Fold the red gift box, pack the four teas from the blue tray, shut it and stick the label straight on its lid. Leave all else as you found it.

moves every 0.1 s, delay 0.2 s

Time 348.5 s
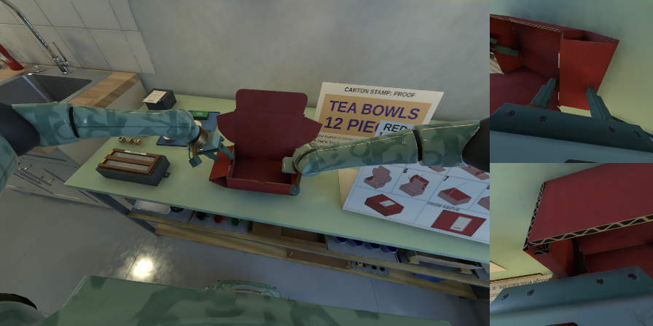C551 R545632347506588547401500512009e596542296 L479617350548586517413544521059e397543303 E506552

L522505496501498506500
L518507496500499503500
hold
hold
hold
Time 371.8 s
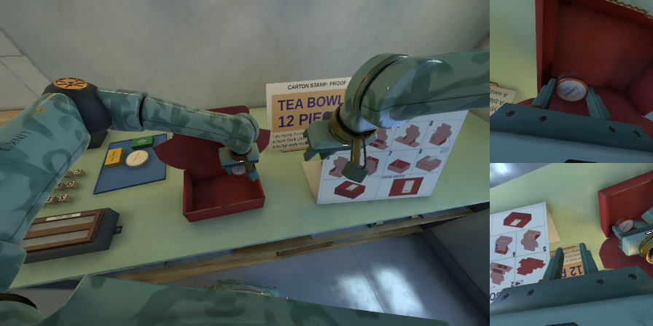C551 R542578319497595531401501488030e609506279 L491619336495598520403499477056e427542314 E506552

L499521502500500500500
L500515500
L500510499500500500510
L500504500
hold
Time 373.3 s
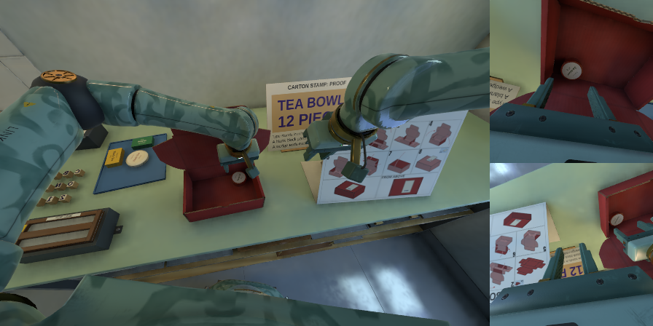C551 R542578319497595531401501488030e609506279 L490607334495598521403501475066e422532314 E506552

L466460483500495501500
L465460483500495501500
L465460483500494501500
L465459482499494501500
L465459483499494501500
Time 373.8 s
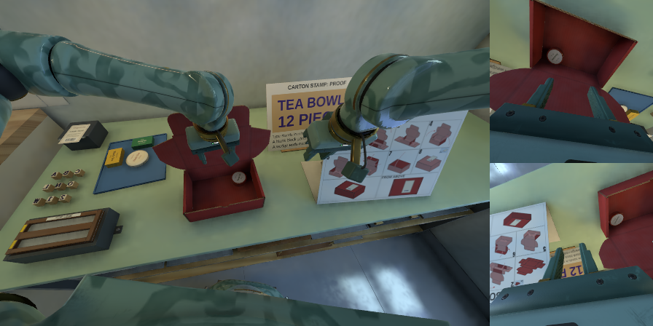C551 R542578319497595531401501488030e609506279 L474586326493597521405500467066e406516305 E506552

L465460483500495501500
L464460483500494501500
L464459482500494501500e470484466
L465459482500494501500e472488466
L466460483500495501500
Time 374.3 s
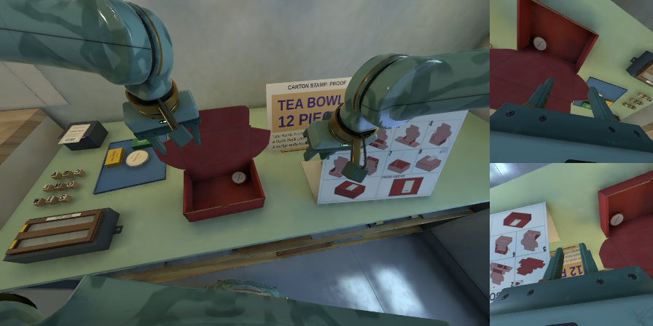C551 R542578319497595531401501488030e609506279 L458567318491597521409500459066e393506293 E506552

L466465485500495501500
L466472490499494502504
L467490501499494501500
L469509513500495501505
L470525522500495501500
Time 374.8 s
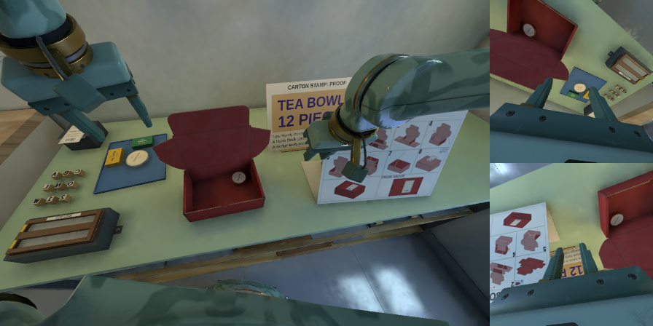C551 R542578319497595532401501488030e609506279 L440548310488597520414500450070e378504274 E506552

L471532526500495501505
L472535528500495501500
L472537528501495501505
L471537529501496501500
L471537529501496500505
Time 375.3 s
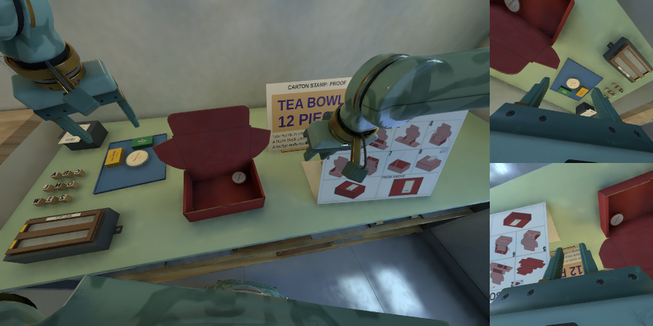C551 R542578319497595532401501488030e609506279 L426560321486597519418499443080e372515273 E506552

L471537529501495500500
L472537529502495500505
L472536529502496500500
L472536529501496501505
L471537530501496501500
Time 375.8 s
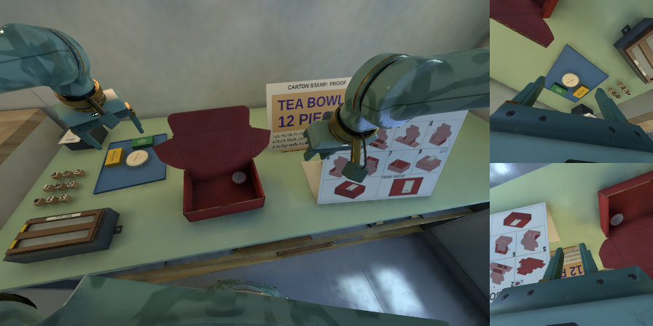C551 R542578319497595532401501488030e609506279 L411580336484597518423499436095e370526273 E506552

L472537530502495500505
L472537529502495500500
L472536529501496500505
L472536529501496500500
L474534527502496500500
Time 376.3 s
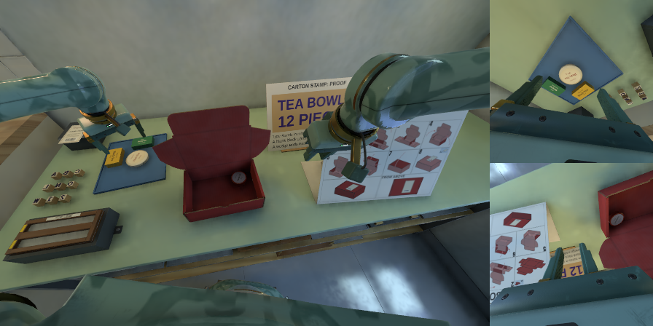C551 R542578319497595532401501488030e609506279 L394602352482597517429499430110e373534280 E506552

L483522518
hold
L500499501501500501500
hold
hold
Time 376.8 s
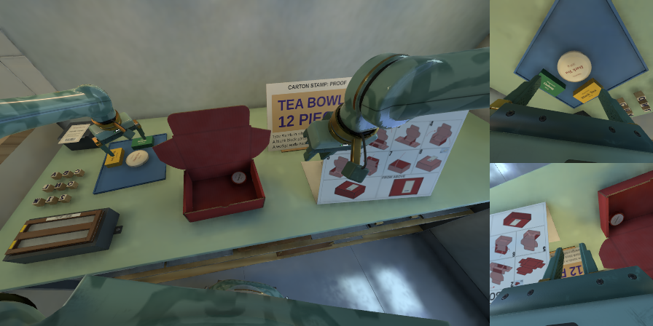C551 R542578319497595532401501488030e609506279 L385613361481597517432500427110e376538285 E506552

L500500500
hold
L499506500
L498519500e503503503
L497527500
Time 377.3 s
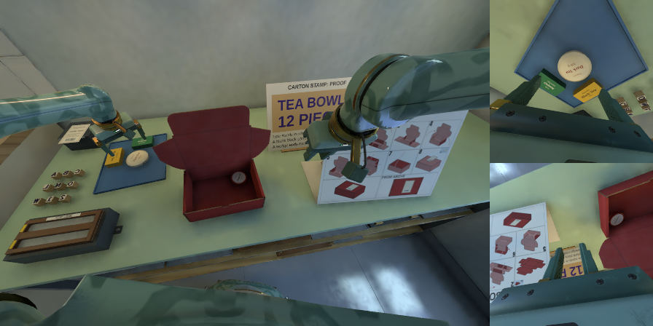C551 R542578319497595531401501488030e609506279 L385613361481597518432500427110e377538285 E506552

L497527501
L498522501
L498519500
L499518500
L499517501
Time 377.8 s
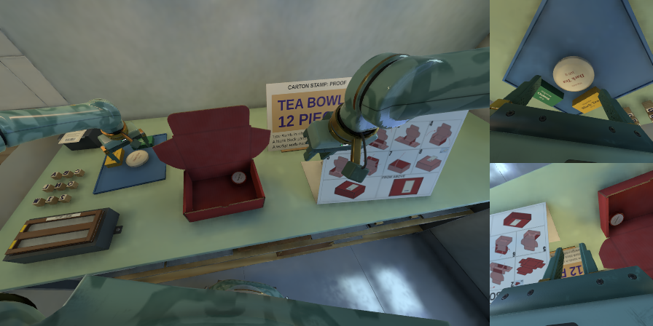C551 R542578319497595532401501488030e609506279 L384625361481597517432500427110e379542288 E506552

L499513501
L500506500
hold
hold
L500499500500500499495
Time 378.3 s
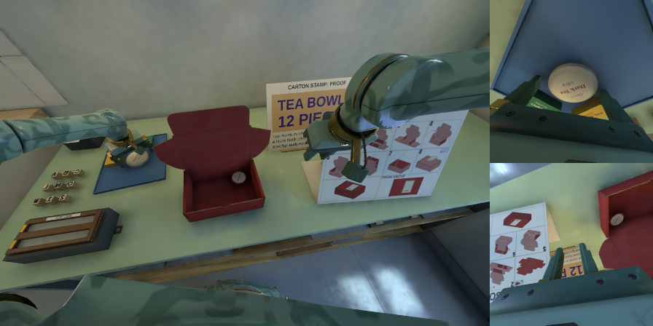C551 R542578319497595531401501488030e609506279 L383632361480597517432499427110e381545289 E506552

hold
L500499500500500500495
hold
L500499499500500500495
L500500499
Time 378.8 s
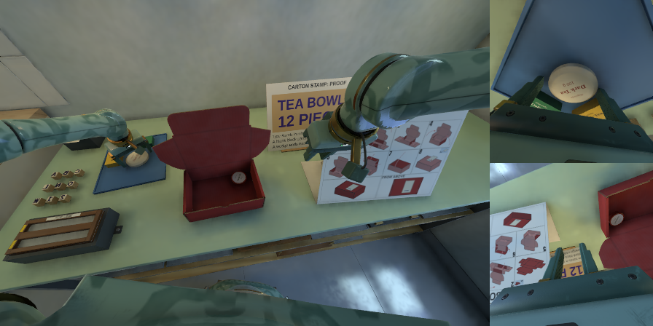C551 R542578319497595531401501488030e609506279 L383632362481597517432500427101e381545289 E506552

L500500500500500500495
hold
L500499499500500500495
L500499499
L500499500500500500495
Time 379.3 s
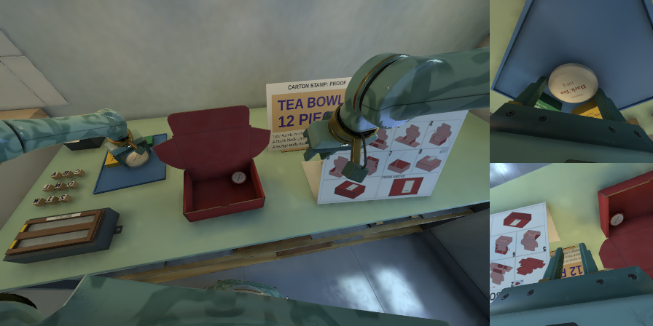C551 R542578319497595531401501488030e609506279 L383632362481597517432500427086e381545289 E506552

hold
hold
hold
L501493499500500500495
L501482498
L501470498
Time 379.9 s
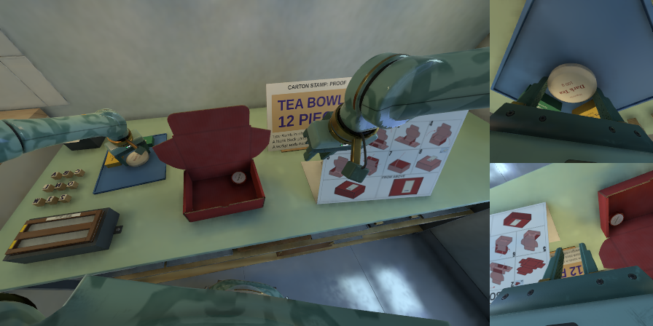C551 R542578319497595531401501488030e609506279 L383632362481597517432500427085e381545289 E506552

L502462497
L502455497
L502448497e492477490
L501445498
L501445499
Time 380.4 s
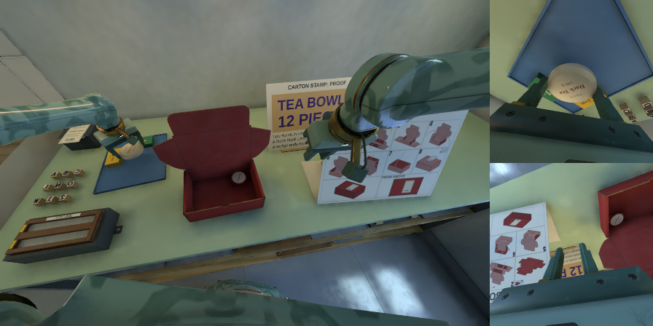C551 R542578319497595531401501488030e609506279 L385614360481597518432500427085e376536284 E506552

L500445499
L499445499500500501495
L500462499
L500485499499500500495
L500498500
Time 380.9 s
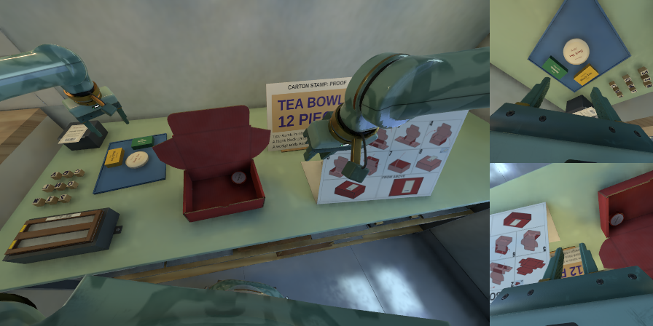C551 R542578319497595531401501488030e609506279 L385586360481596518432500427075e374528281 E506552

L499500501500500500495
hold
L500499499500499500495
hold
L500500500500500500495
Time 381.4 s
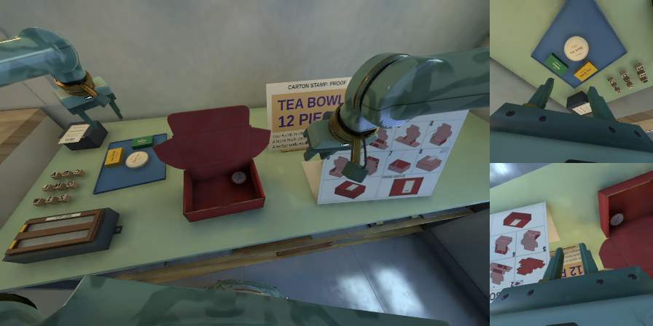C551 R542578319497595531401501488030e609506279 L385584360481597518432500427065e375528281 E506552

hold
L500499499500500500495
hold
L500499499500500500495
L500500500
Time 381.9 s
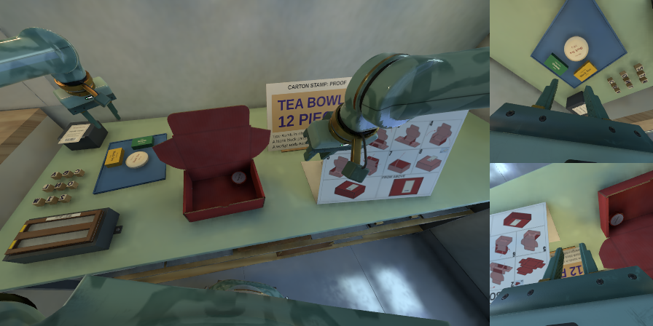C551 R542578319497595532401501488030e609506279 L385584360481597517432500426050e375528281 E506552

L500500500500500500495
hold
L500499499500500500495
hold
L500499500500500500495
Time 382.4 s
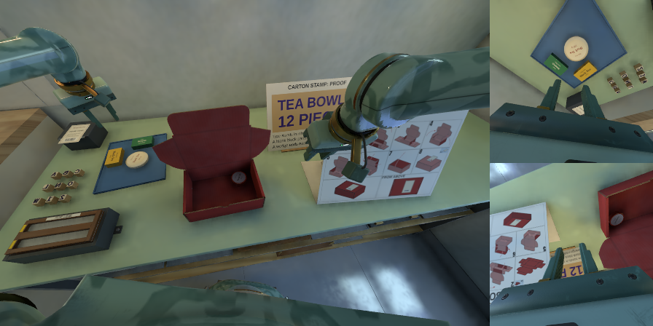C551 R542578319497595531401501488030e609506279 L385584360481597517432500426034e375528281 E506552

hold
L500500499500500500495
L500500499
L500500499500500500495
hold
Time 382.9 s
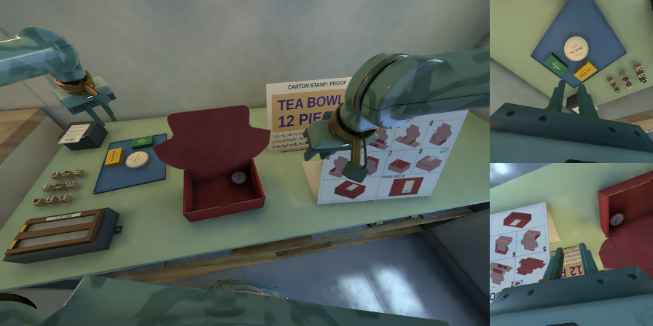C551 R542578319497595531401501488030e609506279 L385584360481597517432500426025e375528281 E506552

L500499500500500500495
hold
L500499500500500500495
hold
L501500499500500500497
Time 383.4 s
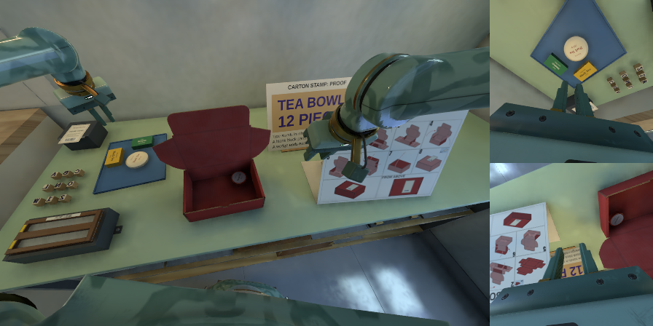C551 R542578319497595531401501488030e609506279 L385584360481597517432500426009e375528282 E506552

hold
L500505499500499500533
L500523498500498499500
L501541498499496498540
L501549497499495498537
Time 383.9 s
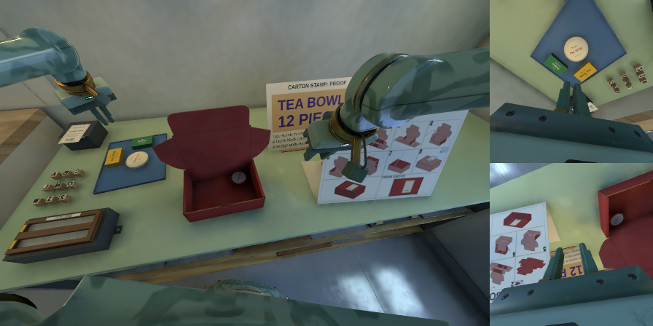C551 R542578319497595532401501488030e609506279 L385586360481597517433500426036e375529282 E506552

L502549498499495498540
L502548497499495498537
L501543497499495498500
L501524498
L500507499500499500500
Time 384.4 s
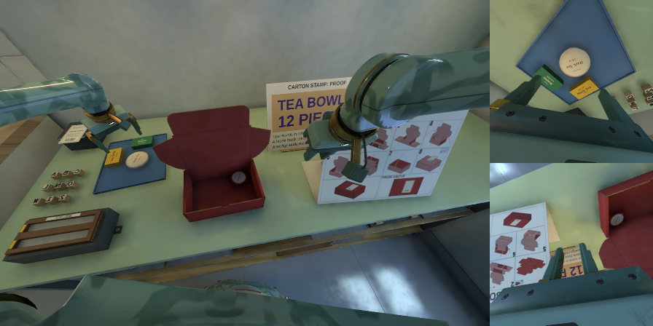C551 R542578319497595532401501488030e609506279 L386611359483598513440500420110e377538285 E506552

hold
hold
L500500499
hold
L499511500
L498525501
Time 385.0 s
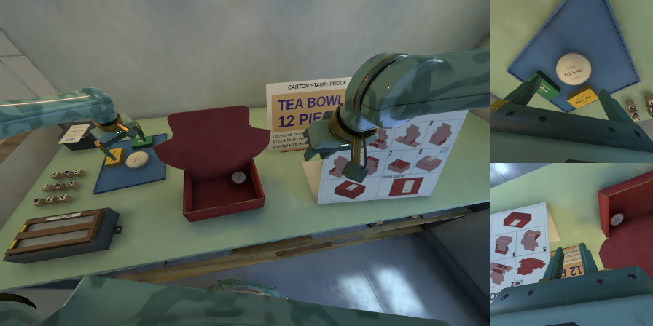C551 R542578319497595531401501488030e609506279 L386615359483598512441500419110e377538286 E506552

L497532501e507511508
L498528501e506508506
L499523500
L499520500
L499513500
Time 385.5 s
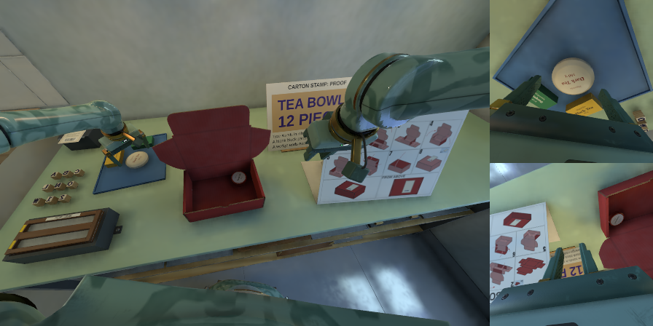C551 R542578319497595531401501488030e609506279 L385626359483598512441500419110e380542288 E506552

L500506500
hold
L500499500500500500492
hold
L500499500500500500492
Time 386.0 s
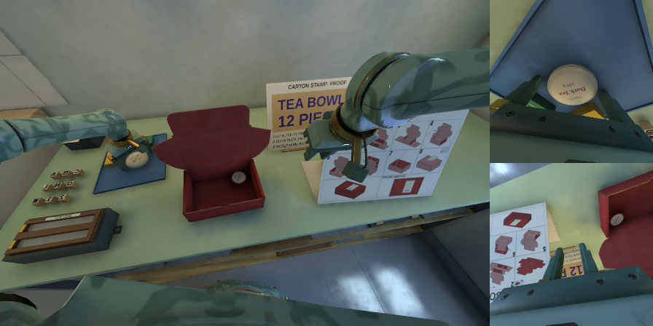C551 R542578319497595532401501488030e609506279 L384632359483598512441500419110e381545290 E506552

hold
L500499499500500500492
hold
L500499499500500500492
hold
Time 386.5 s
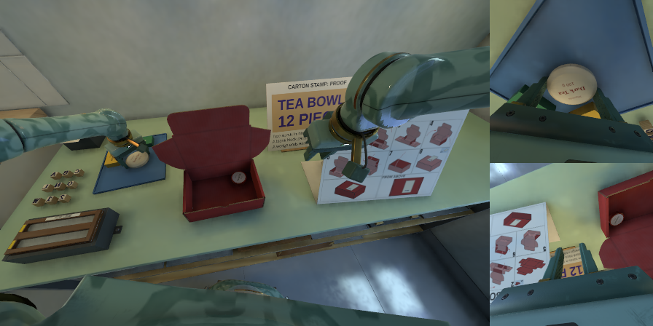C551 R542578319497595531401501488030e609506279 L384632359483598512441500419086e381545290 E506552

L500499500500500500492
L500493500
L501484499
L501477498
L502475498
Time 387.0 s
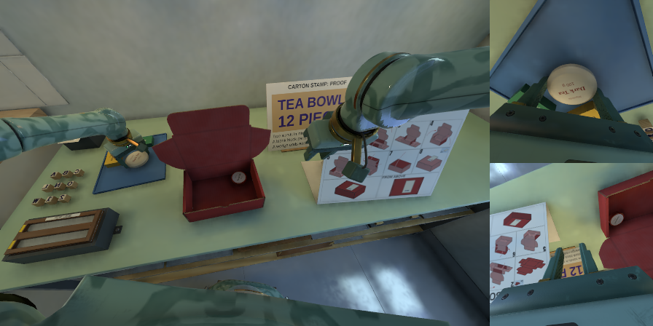C551 R542578319497595531401501488030e609506279 L384631359483598512441500419084e381545289 E506552

L501483499
L501492500500500500500
hold
hold
hold
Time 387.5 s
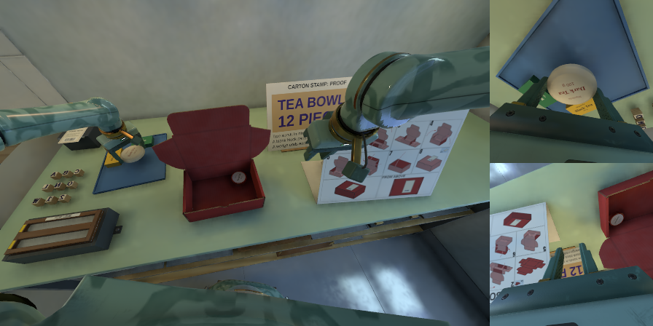C551 R542578319497595531401501488030e609506279 L385623359483598512441500419084e378541287 E506552

hold
L502479495500501500500
L505460489500502500500
L509456478500504500500
L514465467500507500500
L518473458500509500500
L519476453499510500500
